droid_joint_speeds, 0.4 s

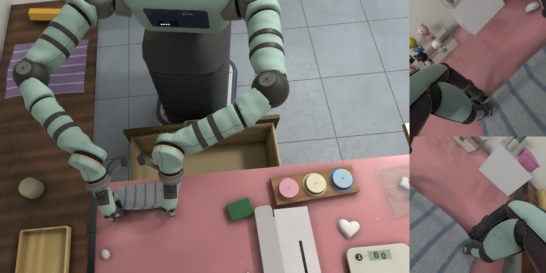R joints 97 51 -74 79 82 -62 66, 719 -120 435, 0 11 -99, 99 17 2, 1, tips 13 31 105, 18 45 106, 3 45 105. L joints 112 36 -92 78 81 -75 111, 695 20 435, 4 -9 -99, -99 -17 -3, 2, tips 13 -32 105, 18 -46 106, 3 -47 106. Torso joints 98. Base. Camera 850 174 1364, -37 -7 -93, -9 100 -4

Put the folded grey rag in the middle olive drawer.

[0.09, -0.11, 0.04, -0.27, 0.16, -0.04, -0.19, 0.43, 0.000, -0.026, -0.001, 0.000, 0.028, -0.003, 0.002, 0.035, 0.000, 0.05, -0.03, 0.03, -0.21, 0.12, 0.05, -0.23, 0.45, 0.000, 0.029, -0.004, -0.001, -0.027, -0.005, 0.000, -0.024, -0.004, 0.002, 0.000, 0.000, 0.000]
